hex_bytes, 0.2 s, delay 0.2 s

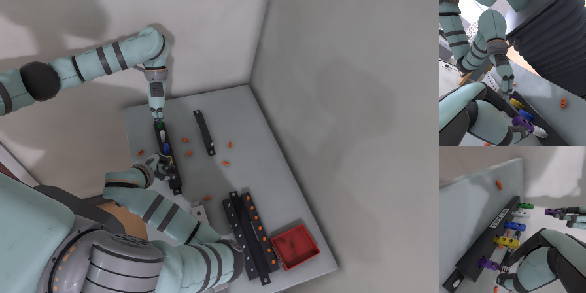R -68 799 405, 70 71 10, -14 0 99, 6, tips 13 26 105, 13 52 106, 6 36 62. L -121 734 550, 0 100 0, -20 0 98, 5, tips 13 -27 105, 13 -50 106, 6 -38 53. Base. Camera 865, 7 85 53, 100 -9 0

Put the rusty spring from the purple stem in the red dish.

800800800800800800FFF8007E97FE7FF7FA801800800800800800800800800800FFF800800800800800800800800800800800800
